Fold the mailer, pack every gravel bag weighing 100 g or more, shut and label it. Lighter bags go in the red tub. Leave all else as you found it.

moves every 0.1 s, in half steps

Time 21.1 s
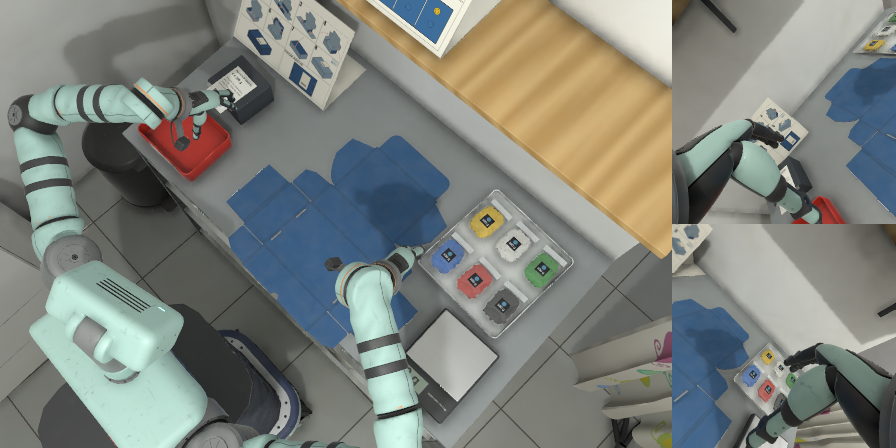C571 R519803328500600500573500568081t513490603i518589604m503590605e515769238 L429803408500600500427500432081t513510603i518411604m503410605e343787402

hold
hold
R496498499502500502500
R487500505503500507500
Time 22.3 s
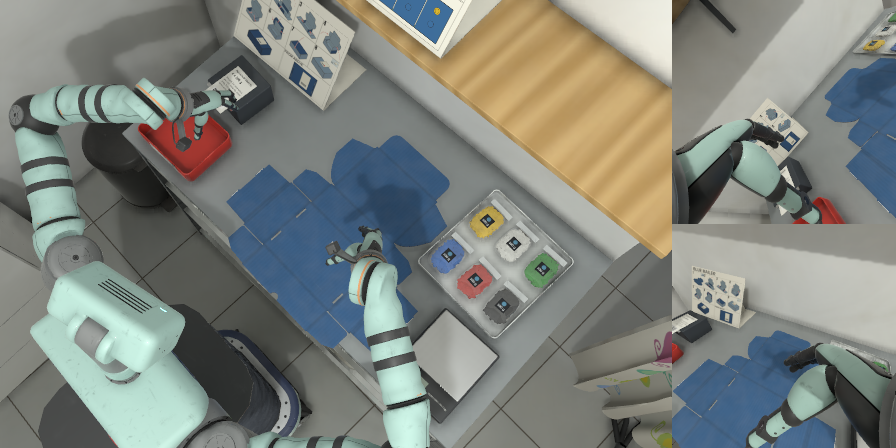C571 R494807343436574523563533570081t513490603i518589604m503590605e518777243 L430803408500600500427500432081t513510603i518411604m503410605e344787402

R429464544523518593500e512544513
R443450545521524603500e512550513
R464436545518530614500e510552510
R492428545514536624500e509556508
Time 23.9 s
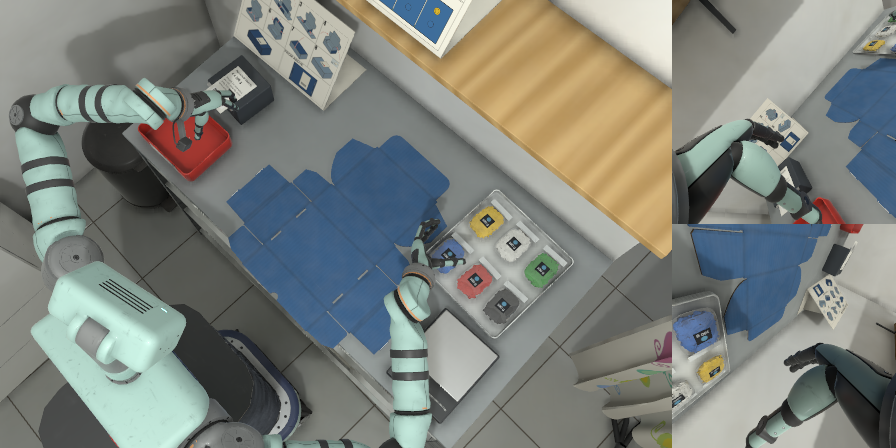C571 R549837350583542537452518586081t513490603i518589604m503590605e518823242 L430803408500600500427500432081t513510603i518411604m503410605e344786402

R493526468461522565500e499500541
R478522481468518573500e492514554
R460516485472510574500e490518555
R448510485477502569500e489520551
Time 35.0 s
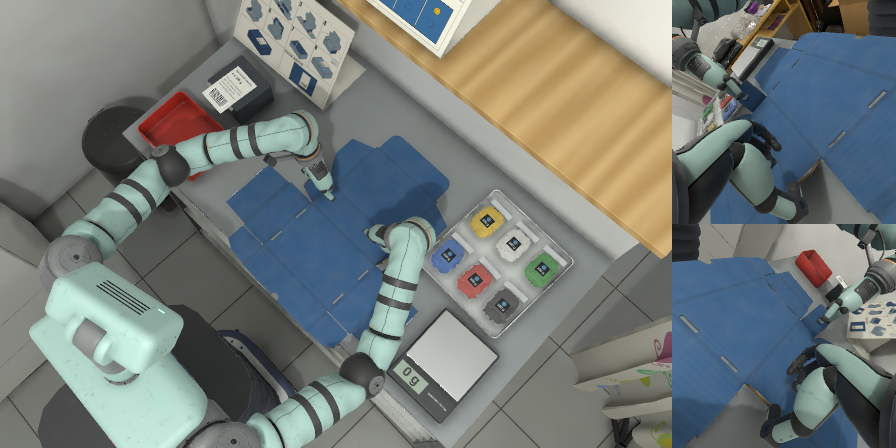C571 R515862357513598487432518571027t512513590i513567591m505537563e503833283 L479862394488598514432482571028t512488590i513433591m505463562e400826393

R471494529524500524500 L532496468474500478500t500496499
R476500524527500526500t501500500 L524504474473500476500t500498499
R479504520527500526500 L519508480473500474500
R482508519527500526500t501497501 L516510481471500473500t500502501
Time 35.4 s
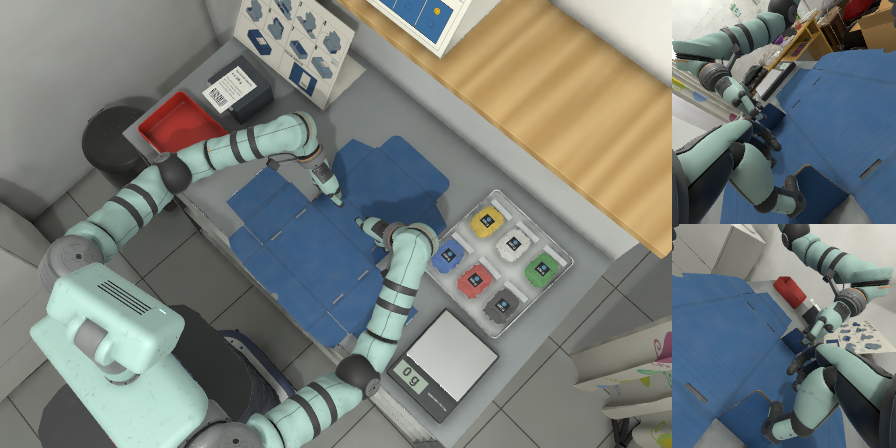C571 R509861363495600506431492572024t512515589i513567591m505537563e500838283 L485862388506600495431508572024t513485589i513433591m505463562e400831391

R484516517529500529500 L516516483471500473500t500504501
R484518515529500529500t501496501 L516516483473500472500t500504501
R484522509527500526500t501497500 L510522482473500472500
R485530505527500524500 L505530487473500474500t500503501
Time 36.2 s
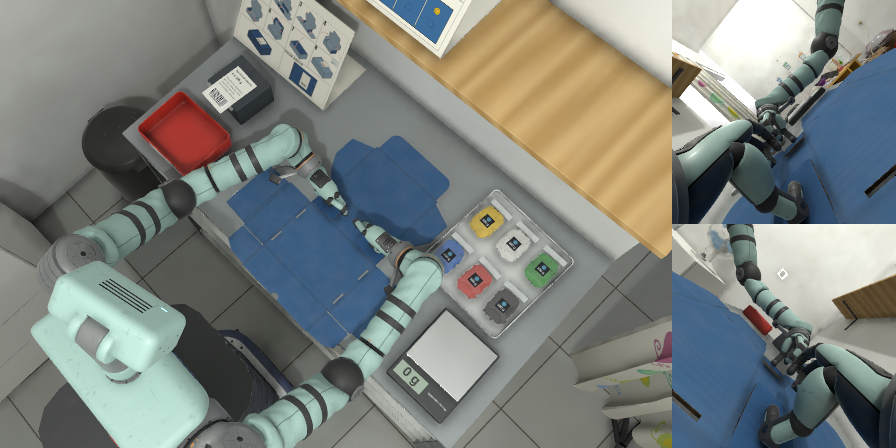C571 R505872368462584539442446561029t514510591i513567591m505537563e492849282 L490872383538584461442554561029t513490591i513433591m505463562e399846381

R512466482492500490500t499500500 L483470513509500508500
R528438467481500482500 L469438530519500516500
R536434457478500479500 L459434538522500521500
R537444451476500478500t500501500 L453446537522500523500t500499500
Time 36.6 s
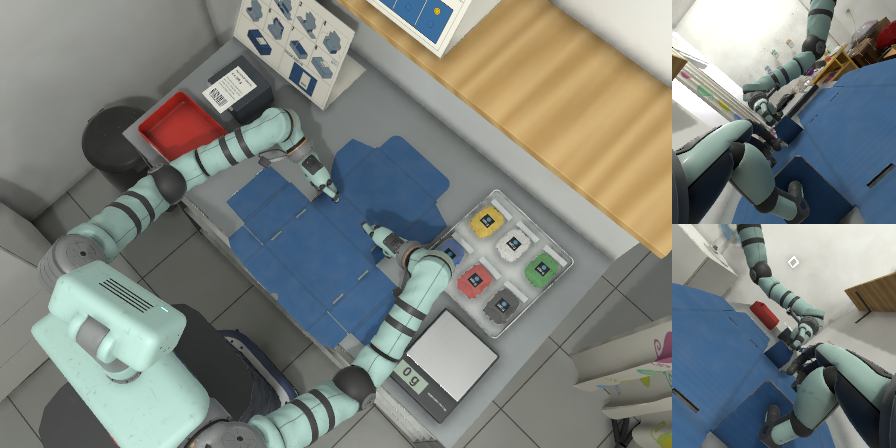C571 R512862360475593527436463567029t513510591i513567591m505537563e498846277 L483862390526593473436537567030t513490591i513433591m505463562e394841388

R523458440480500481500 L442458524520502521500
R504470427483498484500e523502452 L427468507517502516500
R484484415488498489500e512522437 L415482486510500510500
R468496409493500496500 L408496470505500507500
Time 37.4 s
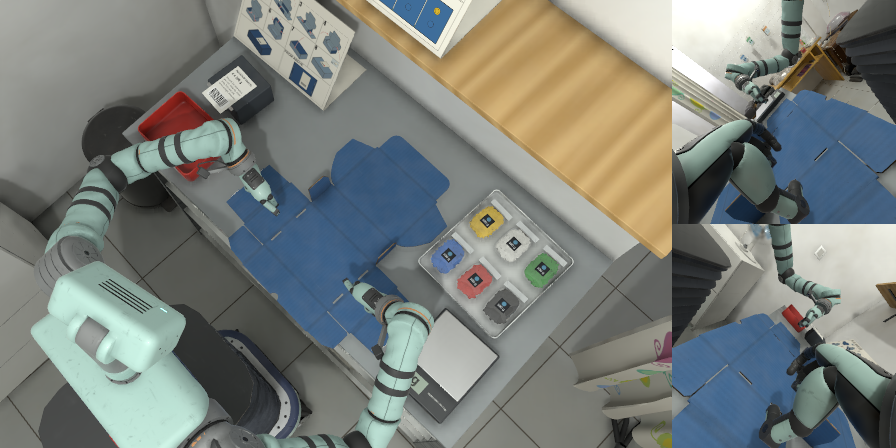C571 R501860325487598516433480571029t513511591i513567591m505537563e501854246 L447860380515598486433521571029t513489591i513433591m505463562e361842395

R439520423e467532427 L422518442e423520477
R440522426e462528428 L424522445e426516474
R453542441e453534445 L440544454e440526466
R468560460e447536462 L460558469e461534463
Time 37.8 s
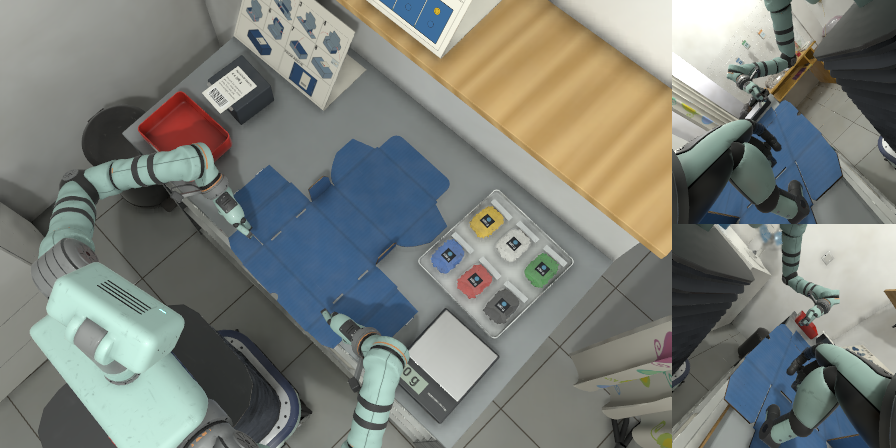C571 R489868311487598516433479571029t513511591i513567591m505537563e492861231 L433868370515598486433521571029t513489591i513433591m505463562e344847389

R484542480e465522482 L481540484500500502500
L495514495
R500500500
hold
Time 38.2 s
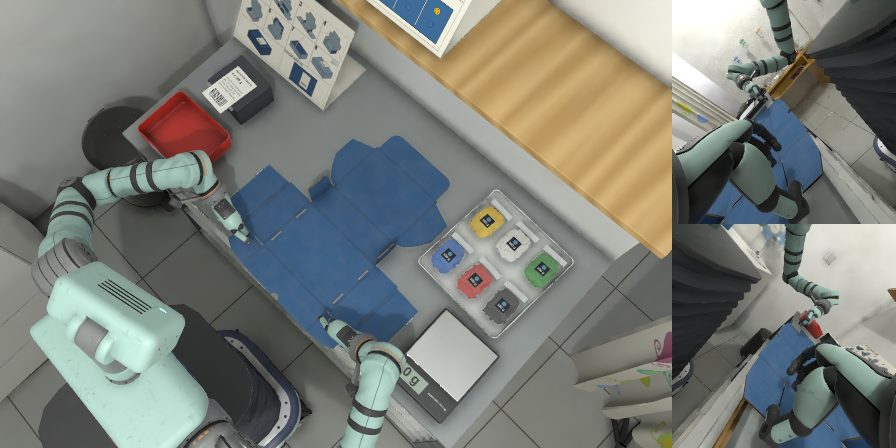C571 R488871310486598515433479571029t513511591i513567591m505537563e487864228 L432872369515598486432520571029t513489591i513433591m505463562e341850385

hold
hold
R498510498 L498508498
R498524498 L498522498
R498528498498500500500 L501528496498500500500
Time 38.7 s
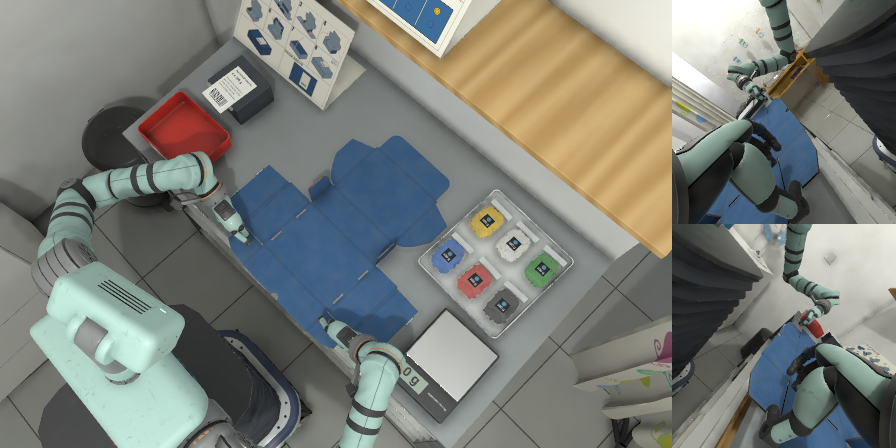C571 R488874310485598515433479571029t513511591i513567591m505537563e486865228 L432874369514598485433520571029t513489591i513433591m505463562e341851384

R498524500 L501524496
R498514502500498500500 L501512494
R495502503 L504504493
R492500507 L508502490
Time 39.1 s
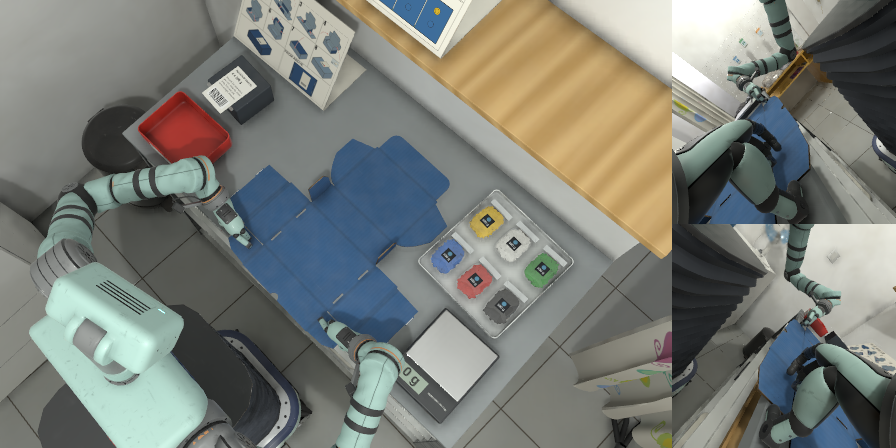C571 R488878310486598515432480570028t513511591i513567591m505537563e484866229 L432877368515598485433521571029t513489591i513433591m505463562e342853383

R490500510 L510502490
L508502491
R495496503500500500500 L504498493500500502500
R495480505491500492500t500502499e518492510 L504482493507500508500t499498499
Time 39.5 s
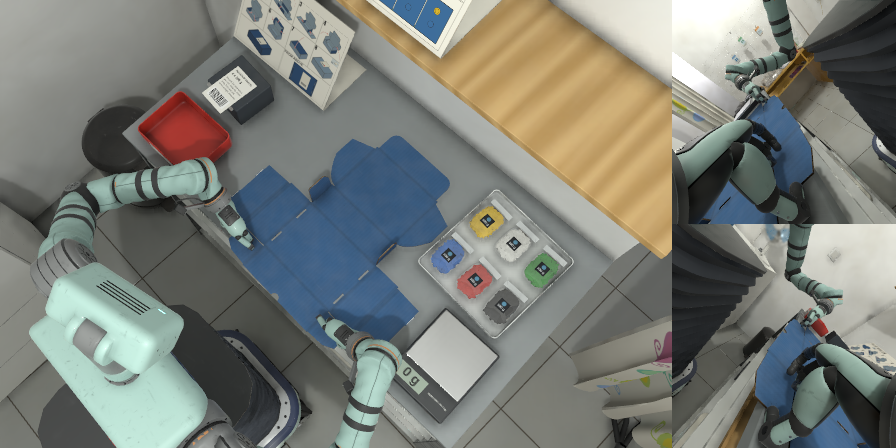C571 R487877311486598514432480571030t513509591i513567591m505537563e484866229 L433877367513598486432519571031t514491591i513433591m505463562e343853384

R492464507483500484500 L506466491515500516500t499497499
R488462508478500479500t499504499 L509462488522500521500
R483468511476500476500t499504498 L512468484526500524500t498496498
R481470514474500476500t499504498 L514470481526500524500e569458540
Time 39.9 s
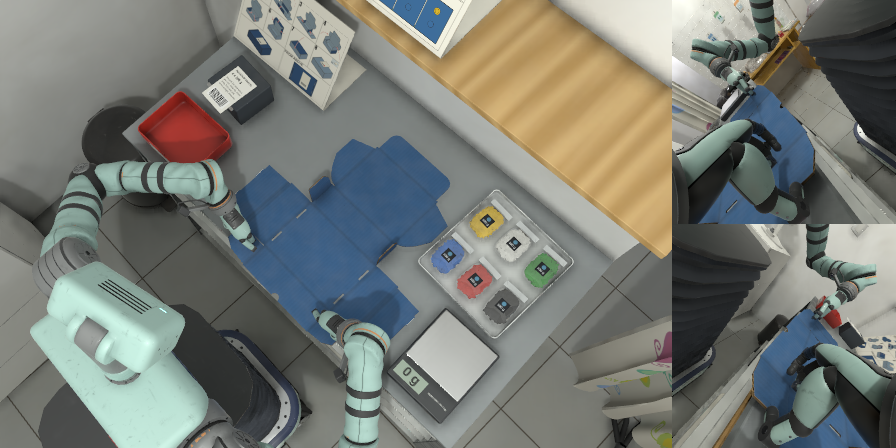C571 R486871313502600498431503572030t513509591i513567591m505537563e496858234 L434871366498600502431498572031t513491591i513433591m505463562e351844393

R477472520474500476500 L519472478526500524500t499496498e579460533
R472472527481500482500t499504498 L527472471520500519500t499496498e582464526
R464474533490500490500 L534472464510500510500t499495498e577474515
R464478535503500505500 L537478461495500497500e549500498
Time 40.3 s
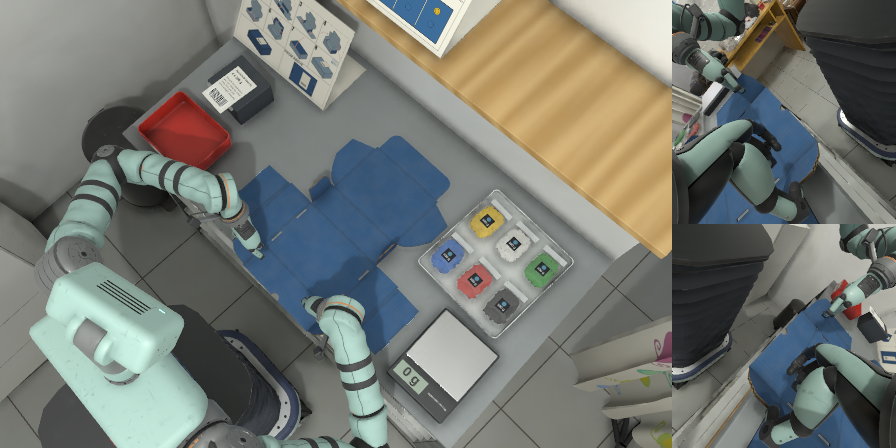C571 R481864317516597484433523570029t513510590i513567591m505537563e506848247 L439864361485597517432478570030t513490591i513433591m505463562e367835399

R466486536517500518500t500504499 L535486463483500486500e520530484
R471494531524500524500t500503499 L529496469476500478500
R476500524527500526500e448560495 L526502475473500474500
R479504520527500528500t500499500e437564488 L521506480471500471500t500501500
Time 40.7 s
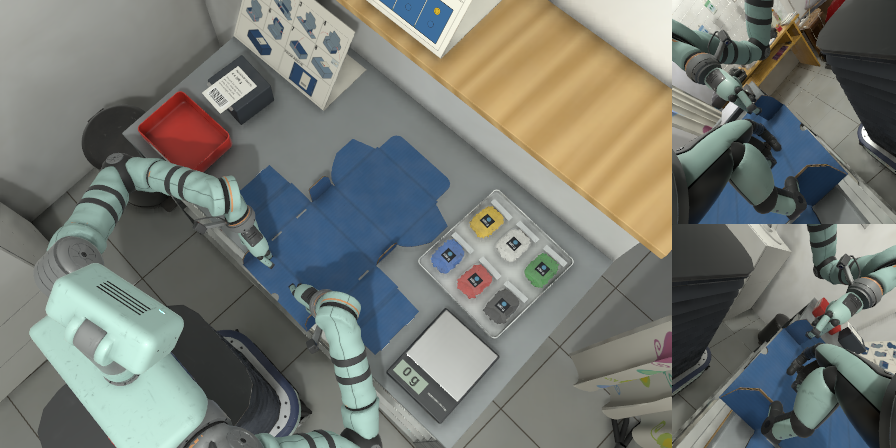C571 R474861325502600498431502572024t512515589i513567591m505537563e500855250 L446861353498600502431498572024t512484589i513433591m505463562e369842395

R482508519527500526500 L516508483471500473500t500503501
R482514517529500527500t500496501 L516514483471500473500t500505501
R483516513529500527500t500496501 L514516483473500472500t500504501
R486524509527500526500 L510524484475500472500
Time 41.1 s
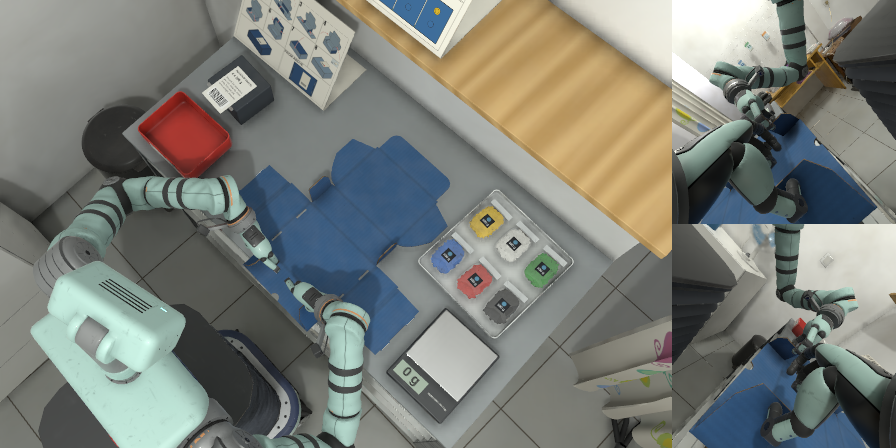C571 R470864329484597516432477570026t512513590i513567591m505537563e485867247 L450864350516597483433523570027t512487590i513433591m505463562e362855385

R488532508527500524500e417544488 L507532485473500474500
R490538506527500524500t501498500e418540490 L506538489473500474500t501501500
R493538505524502524500e430528493 L505538495476498476500t501501500
R498522502514502513500 L502524498487498485500
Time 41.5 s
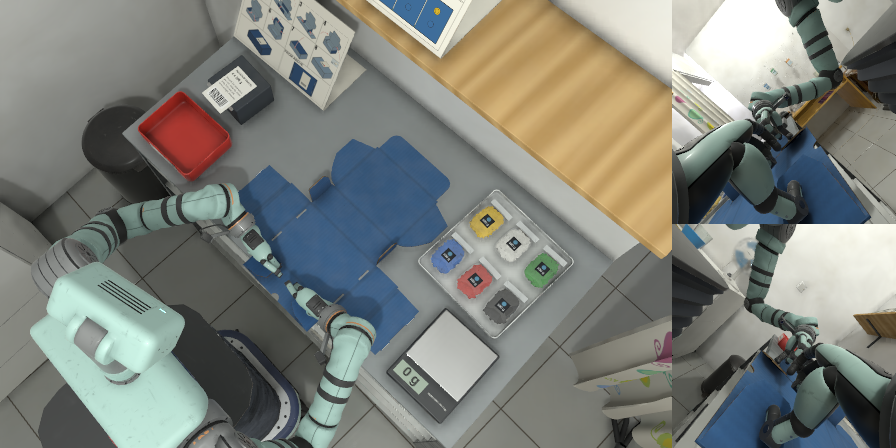C571 R467872332464586537441448562029t513510591i513567591m505537563e468875244 L453872347536585462441552561029t513489590i513433591m505463562e356867370

R503500497 L498502500497500495500
R516466481491500492500 L483468515510500510500e497478532
R532436466481500482500 L468436532519500518500
R538434457476500476500t500501500 L459432538524500522500
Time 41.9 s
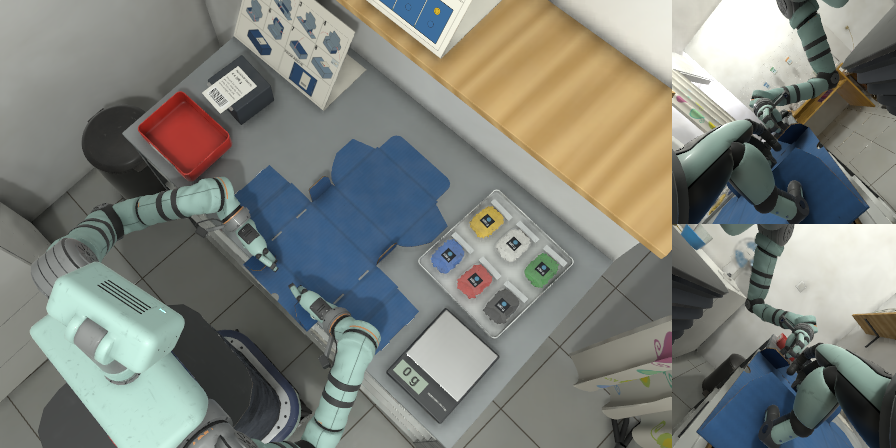C571 R471866328469589533438454564029t513510591i513567591m505537563e476872242 L449866351532589467438546564029t513490591i513433591m505463562e355862376

R544444456474500476500e598442482 L458444544524500524500
R559458464480498481500e585442488 L464458562520502521500t500499500
R578472472485498486500e572444489 L474472580515502516500
R592486481490500490500e555452493 L484486591510500512500
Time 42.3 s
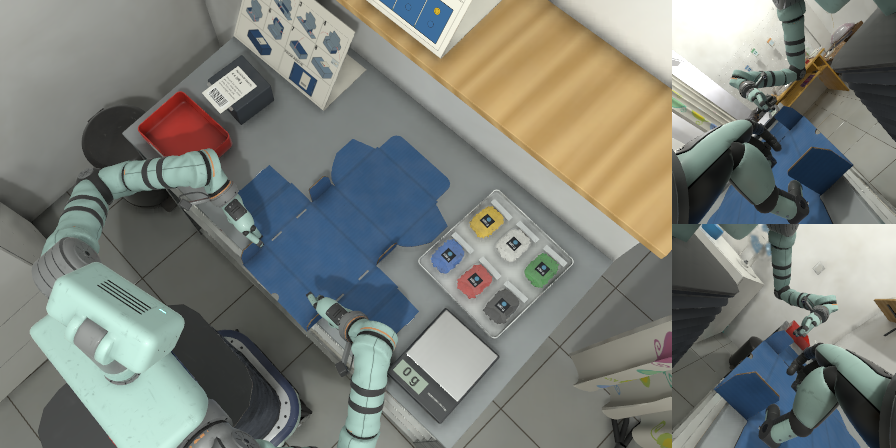C571 R485857319482597518433475570028t513511591i513567591m505537563e495859238 L441857365518597482433526570029t513489591i513433591m505463562e352847391

R599496489493500494500e539462500 L491496596507500508500
R600504493497500497500e529468506 L495504599
R597510494498500498500e524474511 L497510600
R597514494e521476517 L497514598502500500500
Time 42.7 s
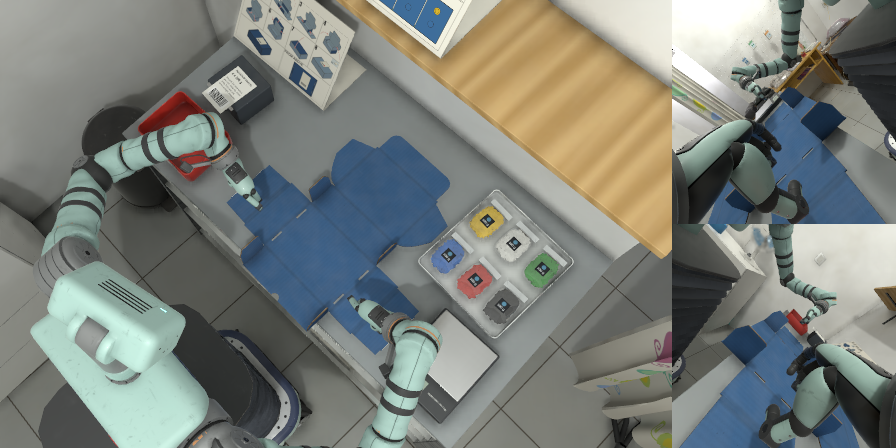C571 R507858317485598515432479570028t513511591i513567591m505537563e503852239 L440858387515598484433522570028t513489591i513433591m505463562e353841395

R591524495e516482522 L497524591
R564552496e498504520 L496552565
R534574495e480524516 L497574532
R511552496 L497552512
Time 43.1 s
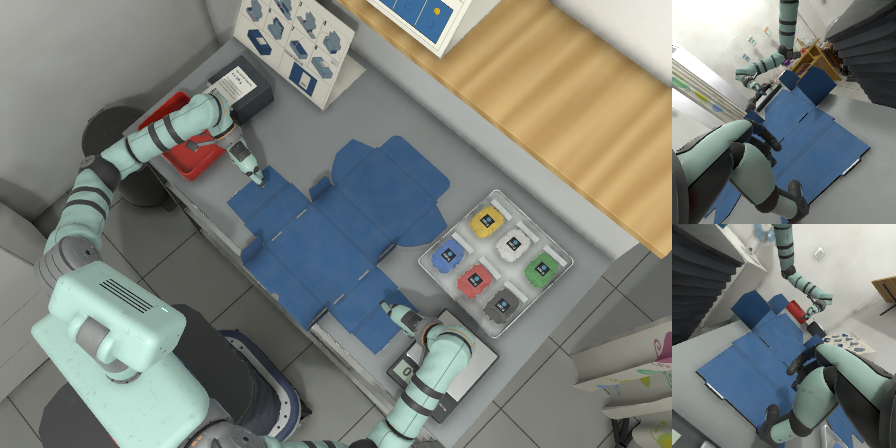C571 R522869317484598515432479570028t513511591i513567591m505537563e503852242 L440869402515598484433522570028t513489591i513433591m505463562e356843394

hold
hold
L498498498
hold
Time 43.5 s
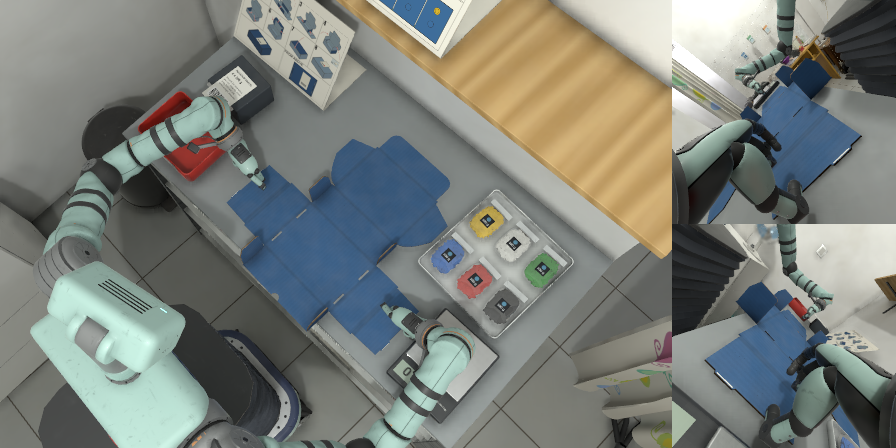C571 R522871316485598515432479570028t513511591i513567591m505537563e502853242 L440871402515598485432521571028t513489591i513433591m505463562e356844394

hold
R498498500
R498498500 L498498498
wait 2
R500510500 L500510498
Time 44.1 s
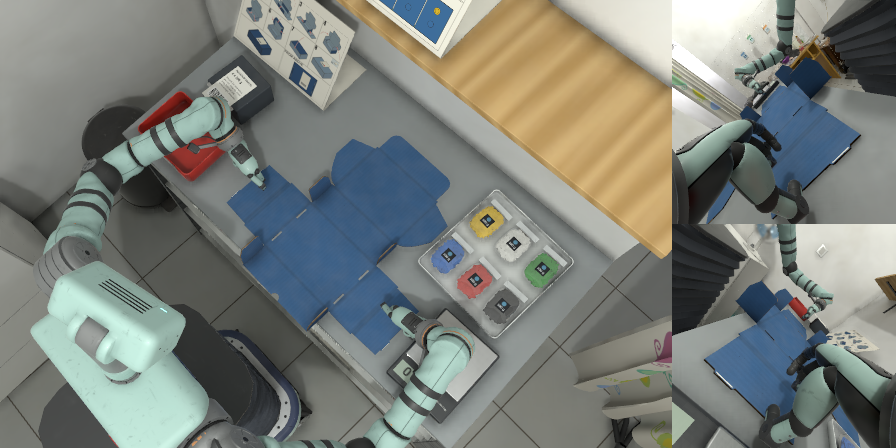C571 R522872317485598515432479570028t513511591i513567591m505537563e502853243 L440872402515598485432521571028t513489591i513433591m505463562e356844393

R500524498 L503522497
R500528498 L501526496
R500524500 L501524496502500500500
R496512501 L503514495
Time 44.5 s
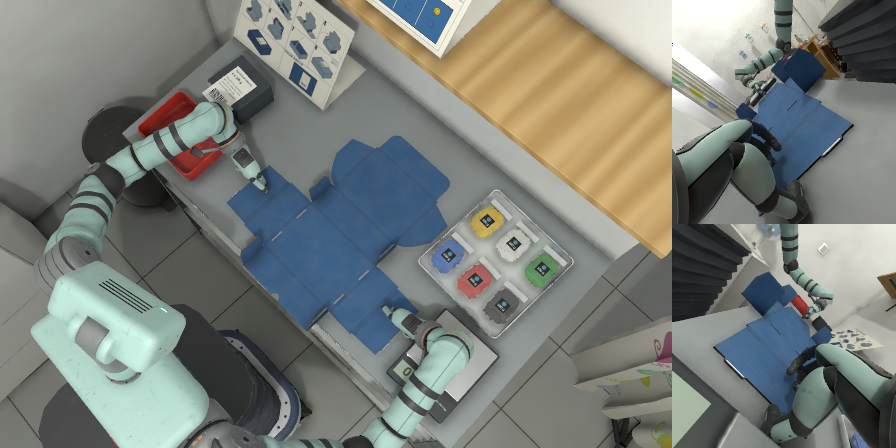C571 R523878317485598515432479570028t513511591i513567591m505537563e500855243 L440877402515598485432521571028t513489591i513433591m505463562e357846392

R493502505 L504504493
R492502509 L506504489t500501500
R490500510 L510504490
L508502491
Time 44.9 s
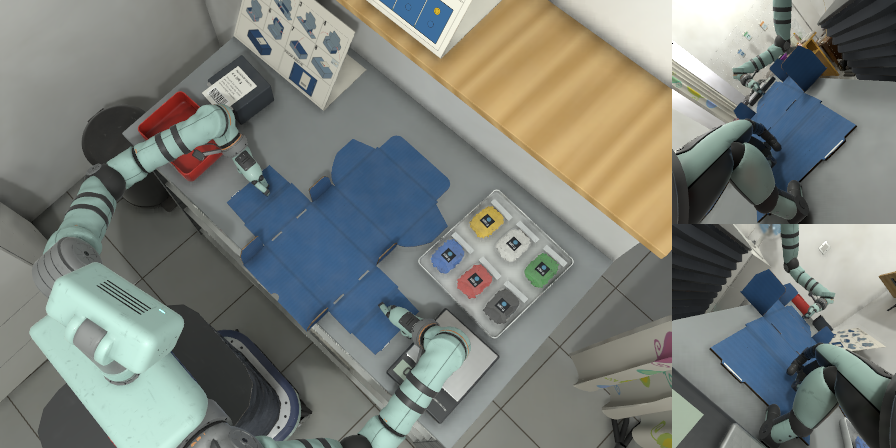C571 R521878318486598514432480570029t513510591i513567591m505537563e500855244 L441877401514598486432520571029t513490591i513433591m505463562e358846392

R495498503500500500500 L503500495
R498490500498500498500 L501492496502500502500
R498480500495500495500 L498482498505500505500t500498500
R496476501487500485500 L501476496514500513500
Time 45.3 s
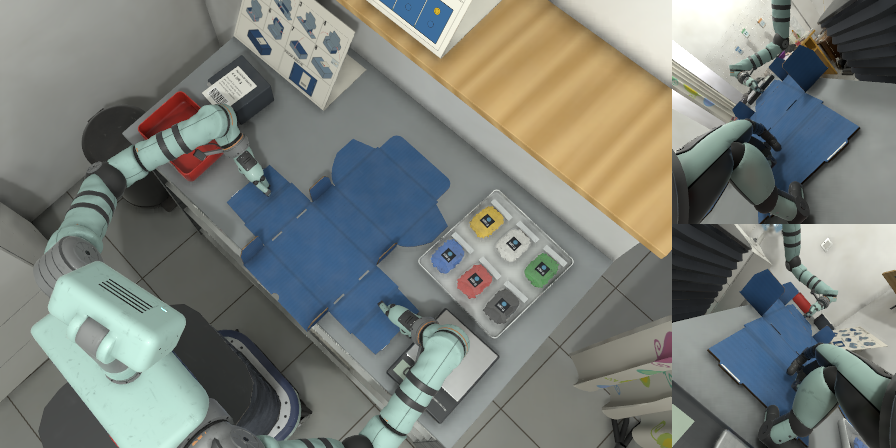C571 R521876318488599512432483571029t513510591i513567591m505537563e501854244 L442876401512599488432517571030t513490591i513433591m505463562e358845393

R491476504476500476500t499502499 L504478491522500521500t499498499
R488476510473500476500e520476521 L509478486527500526500
R484474515474500476500 L514472483527500526500
R477470522478500479500 L522468476522500521500t499497499
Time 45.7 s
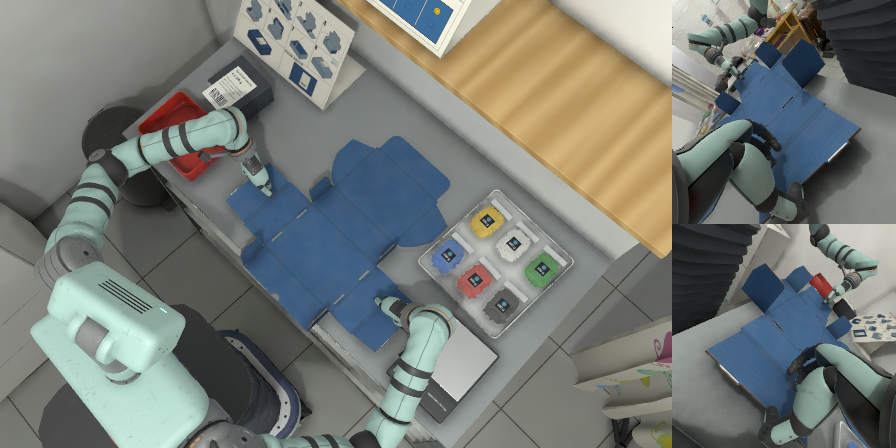C571 R520872319504600496431506572030t513509591i513567591m505537563e505849247 L442872400496600505431494572031t513491591i513433591m505463562e362838398

R469464528483500484500t499504498 L529464469515500516500
R467466532498500498500 L532466466502500502500t499495498
R469474530512500511500 L530474466488500489500
R474484527520500521500t499505498 L527484469478500481500t498494497e507528485
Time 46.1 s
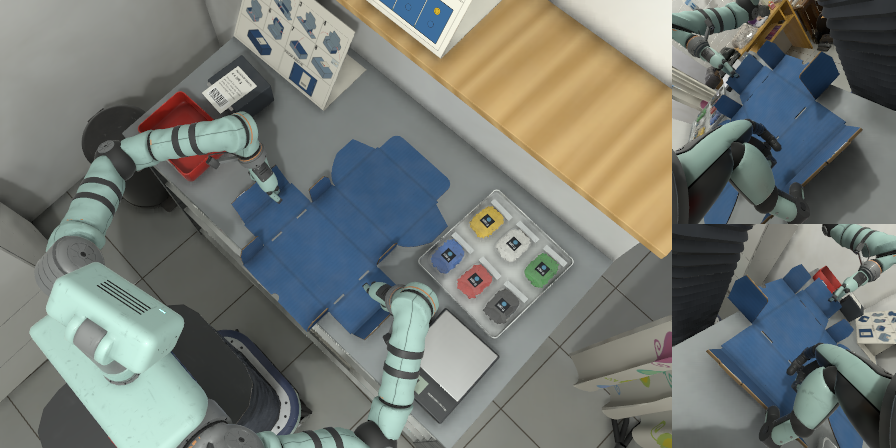C571 R514864325511599490432515572029t512510591i513567591m505537563e508844251 L448864394491599511431486571030t513490591i513433591m505463562e368833400

R479490522527500528500 L522492476473500476500t499495498e498540479
R482496517529500529500 L518498481471500473500e493544478
R484500515529498529500t500501499 L516502485471500471500
R484506517529498529500t501499500e465542509 L516508485471500471500t500501500
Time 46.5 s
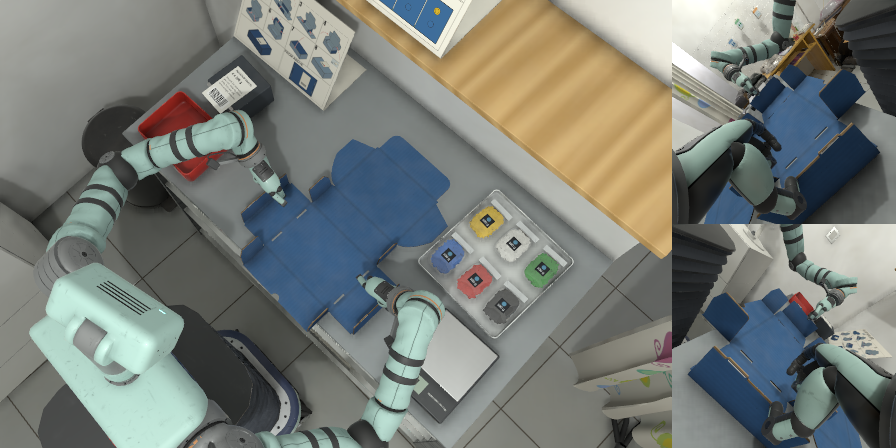C571 R510861330491599510431487571024t512515589i513567591m505537563e504850252 L453861389509599491431513571024t512484589i513433591m505463562e367841396

R487512514525500526500 L513514488473500476500t500503501
R505522497t501496501 L495522505t500505501
R523528478502500502500t501494501 L479528522498500498500t500507501
R528522467497500497500t501495501 L472520527505500503500t501504501
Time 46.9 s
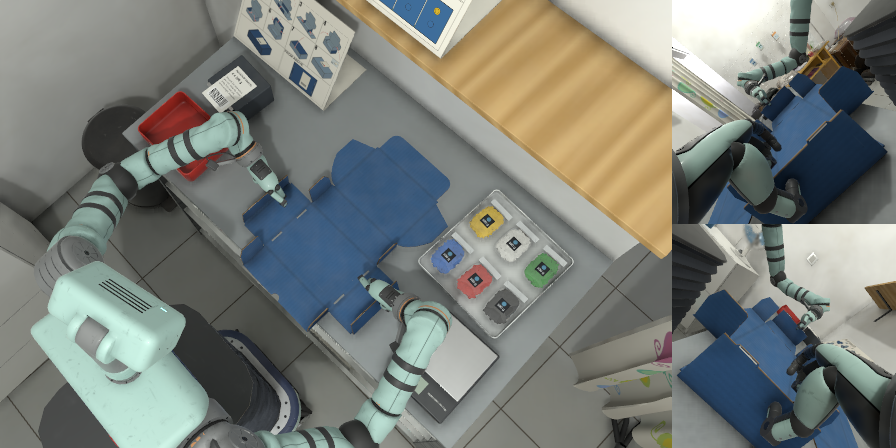C571 R510865330481596520433473569027t513513590i513567591m505537563e500855251 L453866390519596480433527569027t512487590i513433591m505463562e364847392

R526516467495500495500 L468514524505500505500
R515508479t500497500 L479508514t501502500
R504502493498500498500t500499500
Rt500501500 L500498502502500500500t500499500
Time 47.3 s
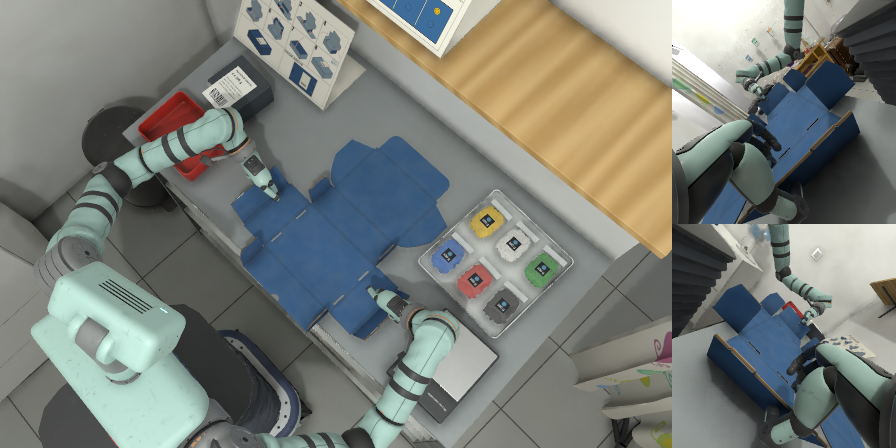C571 R514868326483597517433476570030t513510591i513567591m505537563e500855248 L449868393517597482432525569030t513490591i513433591m505463562e362846392

L500498500
hold
Rt499501500
hold
L498496498
hold
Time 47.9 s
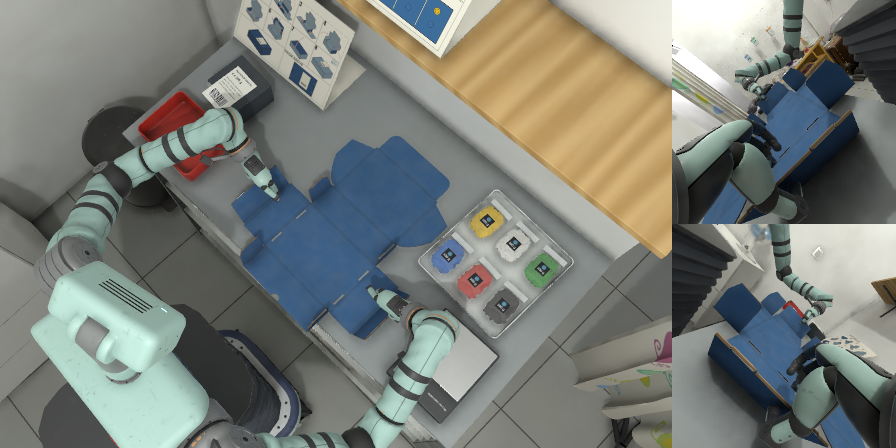C571 R514868326484597517433476570028t513511591i513567591m505537563e500854248 L449868393517597483432524570029t513489591i513433591m505463562e362846393

hold
L498498498
Lt501501502i500497504m500500503
Lt501506509i501490511m499499517
Rt499500499 Lt500514512i502483512m498481535
Lt499519510i504485508m498454538
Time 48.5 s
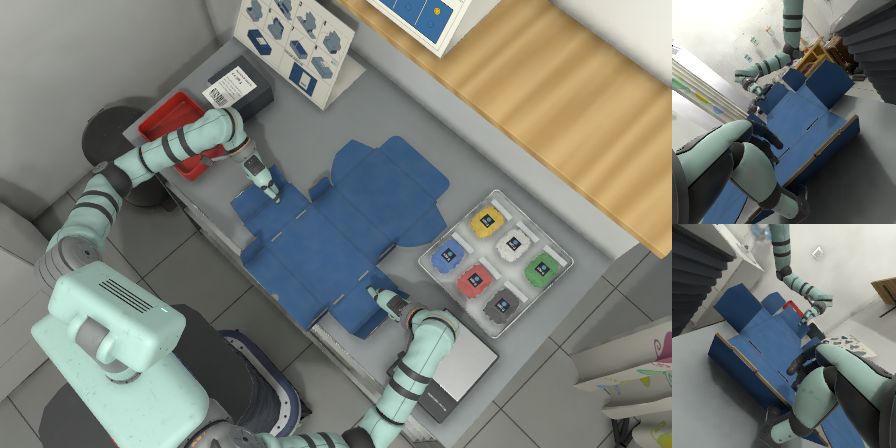C571 R514868326484597517433476570028t512511591i513567591m505537563e500854248 L449868393517597483432524570041t514495599i513422602m504462580e361846392

Rt500500499 Lt497514505i504489503m499454526
Lt499507501m500465509
Lt501503499m500482500
Lt502502499
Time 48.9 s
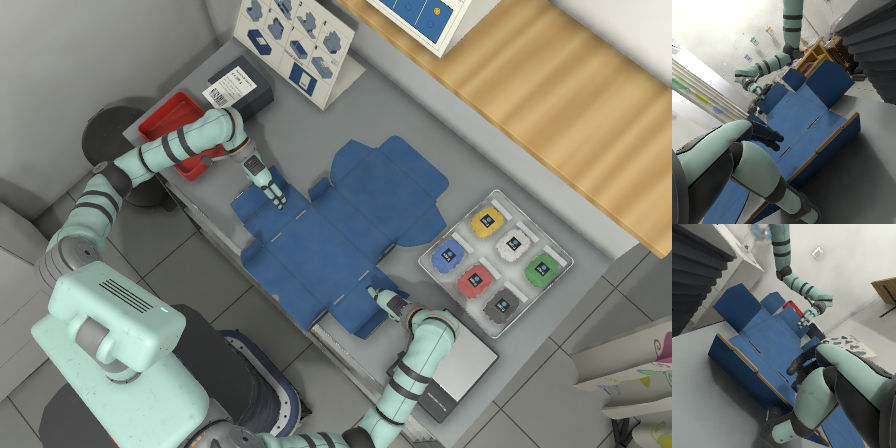C571 R514868326484597517433476570028t512512590i513567591m505537563e500854248 L449868393517597483432524570081t512510603i517411604m503414606e362846393

Rt501499500
Lt500501500
hold
Rt500499501i500501502m500500501
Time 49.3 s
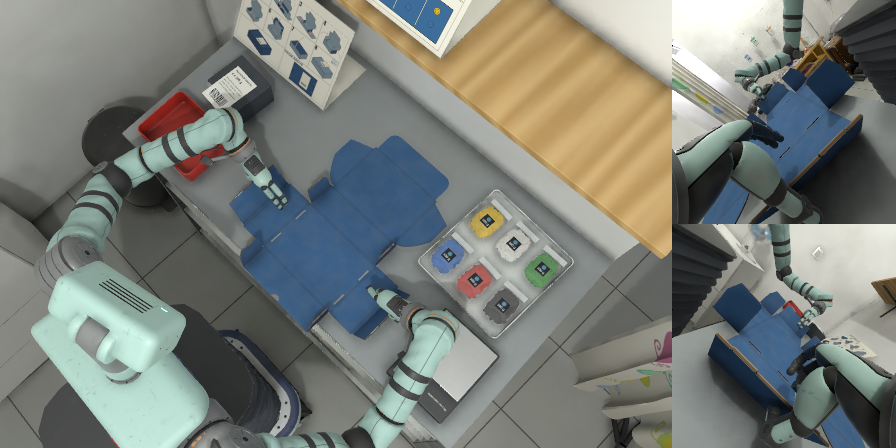C571 R514868326484597517433476570028t513511590i513567591m505537563e500854248 L449868393517597483432524570081t513512603i517411604m503410605e361846392

Rt501496507i500506508m500501511 Lt500498500
R498496498t501490512i502514513m499511529 Lt500498501
Rt501483511i503518510m498536539
Rt498483506i504514504m499546530
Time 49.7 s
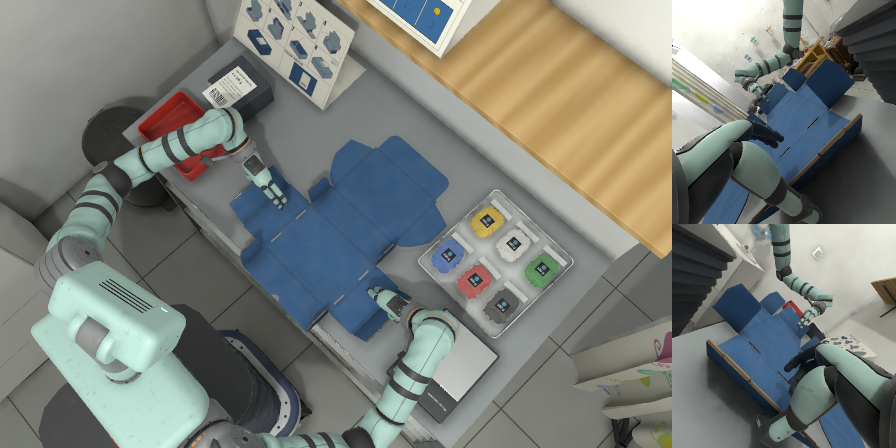C571 R514868326484597517433476570050t514501602i514582604m504546591e500854248 L449868393517597483432524570081t513510603i517411604m503410605e361846392

Rt500489502i504507500m500541515
Rt500495500m500524503
Rt501498500i501501500m500511500
Rt500499500
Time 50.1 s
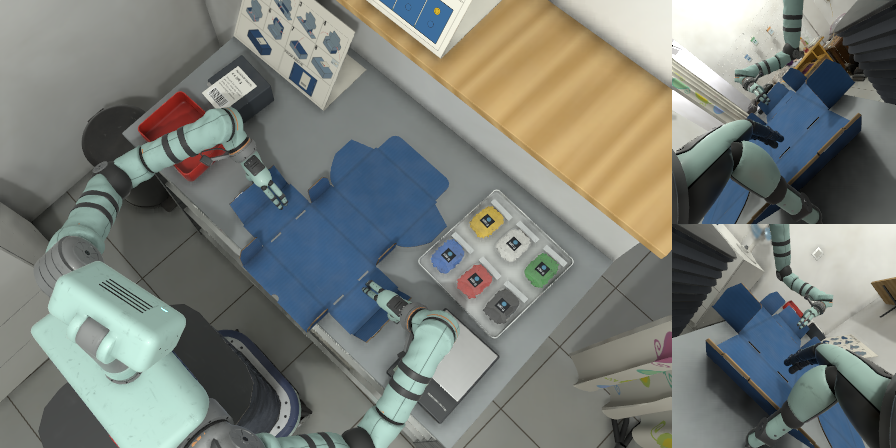C571 R514868326484597517433476570081t513490603i518589604m504588606e500854248 L449868393517597483432524570081t513510603i517411604m503410605e361846392

hold
Rm500501500
Lt501500500
Rt500501500
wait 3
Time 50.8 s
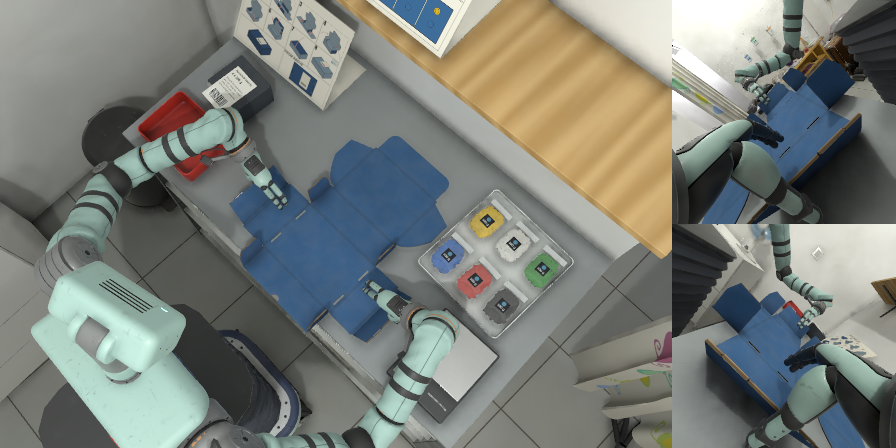C571 R514868326484597517433476570081t513490603i518589604m504590605e500854248 L449868393517597483432524570081t513510603i517411604m503410605e362846393

hold
Lt499500500
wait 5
Lt500499500
hold
hold
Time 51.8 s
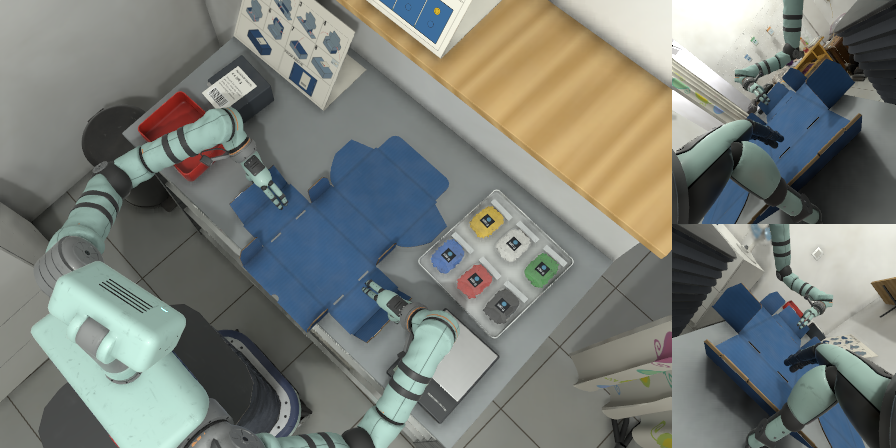C571 R514868326484597517433476570081t513490603i518589604m504590605e500854248 L449868393517597483432524570081t513510603i517411604m503410605e361846392

R496498499
R491498502505500505500 L502498490495500497500t500501500
R484500507509500508500 L506500483491500492500
R479502510510500510500 L509500479490500490500
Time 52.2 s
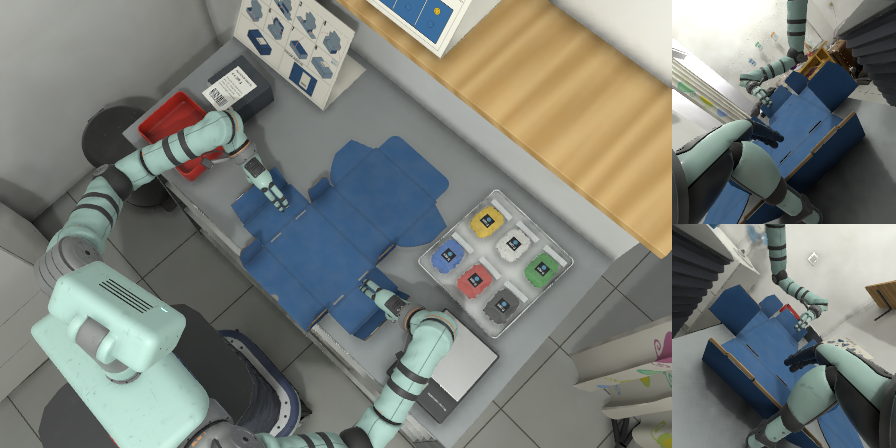C571 R512869327480596521434471569081t513489603i518589604m504590605e499856248 L450868391521596479433529569081t512512603i517411604m503410605e362847391

R479500510510500510500 L509502479490500490500
R482502508510500508500 L509504479490500490500
R482502508510498508500e479516514 L509502479490500492500t501498500
R481498510509498508500 L510498482493500494500
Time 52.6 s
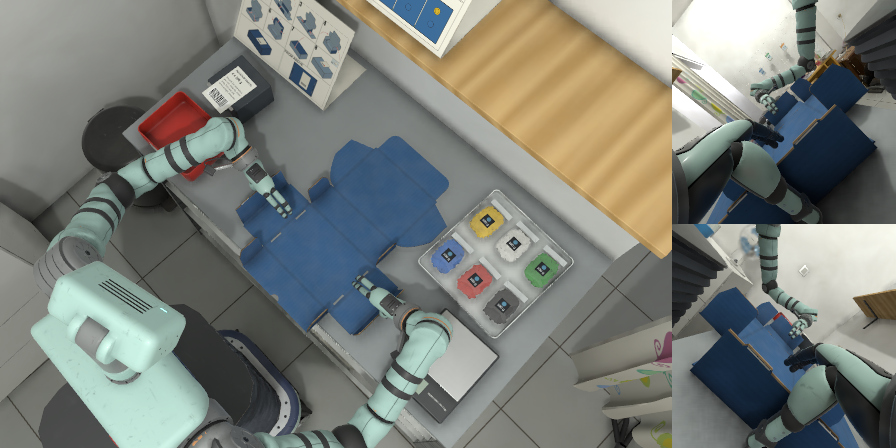C571 R508869330473592528435461566081t513489603i518589604m504590605e495859249 L452869387527592472436539566081t513510603i517411604m503410605e362851388

R483496513505500505500t500501500 L512494482497500495500t501499500
R488490510 L509490486
R490484506 L508484490
R490480506t500502500 L508480490t500498501
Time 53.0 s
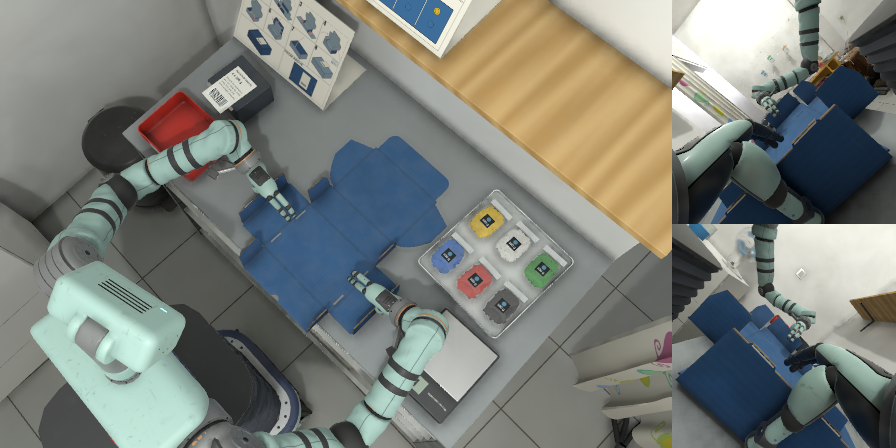C571 R506867331471591529436459565081t513488602i518589604m504590605e494860251 L454867384528592471436540566081t514513602i517411604m503410605e363852388

R488476508t500504501 L508476490t499496501
R488474510500500500500t500506501 L509474488500500500500
R487472512498500498500t500508502 L509472488502500502500t499492502
R485468513495500495500t500510503 L511468486503500503500t499492502
